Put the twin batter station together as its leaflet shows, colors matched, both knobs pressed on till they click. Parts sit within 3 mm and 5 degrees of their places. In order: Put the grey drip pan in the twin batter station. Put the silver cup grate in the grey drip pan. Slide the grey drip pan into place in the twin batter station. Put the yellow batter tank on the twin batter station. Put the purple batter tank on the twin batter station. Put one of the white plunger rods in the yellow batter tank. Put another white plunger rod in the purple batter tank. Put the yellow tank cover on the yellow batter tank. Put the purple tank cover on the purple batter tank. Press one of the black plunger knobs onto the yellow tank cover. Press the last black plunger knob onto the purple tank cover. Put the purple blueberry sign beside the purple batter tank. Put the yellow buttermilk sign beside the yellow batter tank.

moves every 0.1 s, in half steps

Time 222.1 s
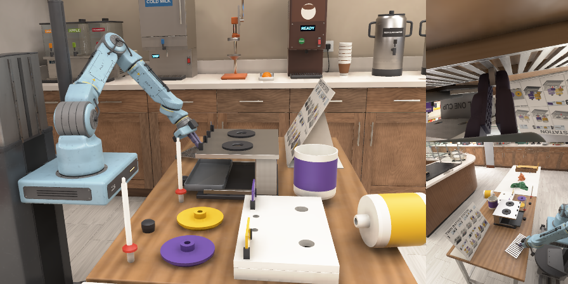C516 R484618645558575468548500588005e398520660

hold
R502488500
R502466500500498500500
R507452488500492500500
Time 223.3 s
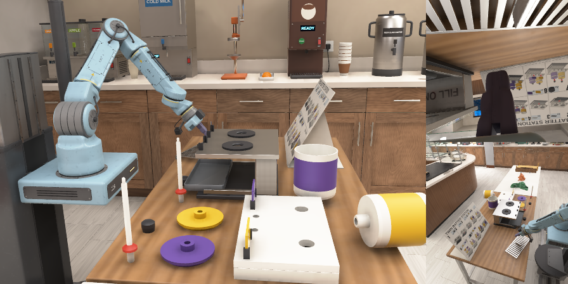C516 R494605632564575487519500598000e405507649

hold
R491508514500510498526
R483516531499520496500
R479520540497524497500
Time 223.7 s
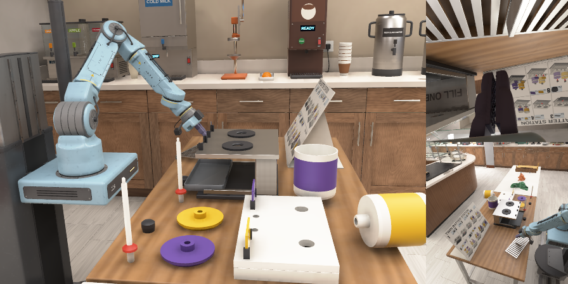C516 R492606636564574482527500596007e402510652

R478522538499526496500
R478522538499526496500
R480524536499524496500
R487532524500516498500
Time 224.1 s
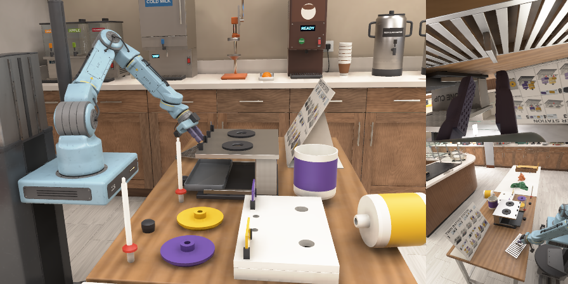C516 R487611644562572469545500589026e396518659

R492538510
R498532499500502500500
R499520496
hold
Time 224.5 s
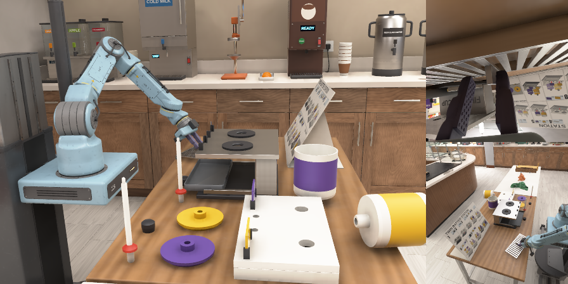C516 R486618645561572467547500588026e396524662

R500502500
hold
hold
R500500500500500500474
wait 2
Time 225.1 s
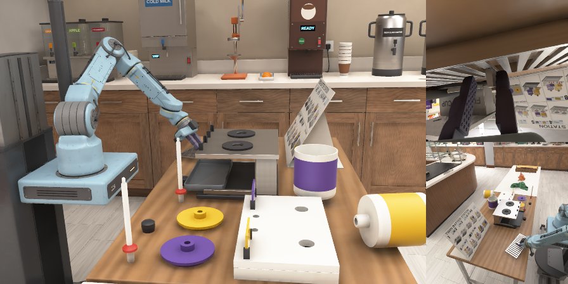C516 R486618645561572467547500588019e396525662

hold
hold
hold
hold
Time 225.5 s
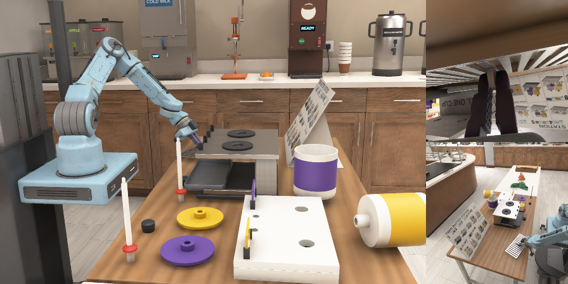C516 R486618645561572467547500588005e396525662

hold
R500488500
R500464500
R507452488500492500500
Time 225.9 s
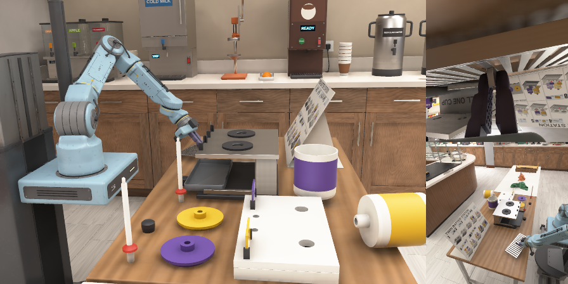C516 R486615645561572467547500588005e395522661

R522456470500478498500
R532466455500470498500
R534470453500468500500
R530474456500472500500
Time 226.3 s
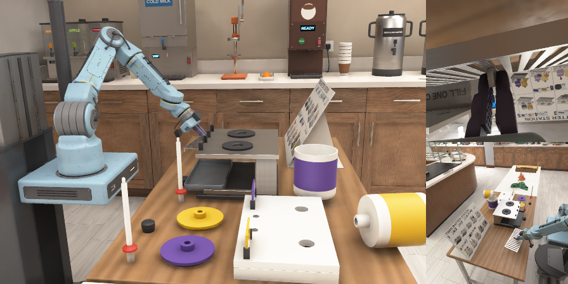C516 R492607636566572480529500596005e399514655

R524480463500476500500
R518486473500482500500
R514490480500490500500
R506494490500494498500
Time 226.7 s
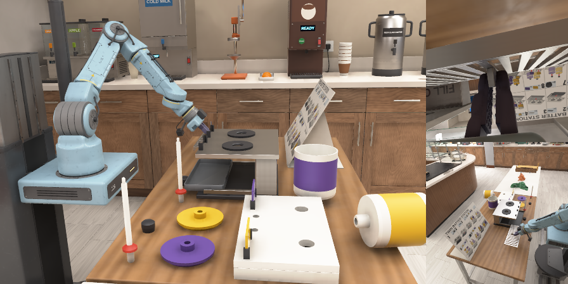C516 R496604630568572490515500599005e405510651

hold
R500498500
hold
hold
B500497500
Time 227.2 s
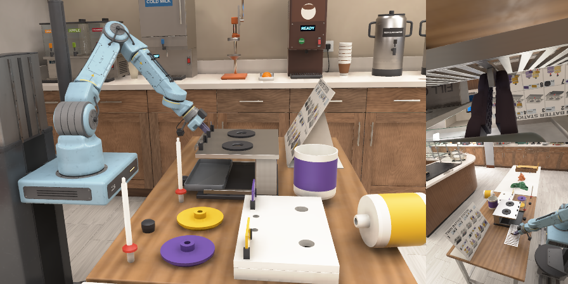C516 R497603630569572490514500599005e405510651

B500489500
B500478500
B500466500
B500455501
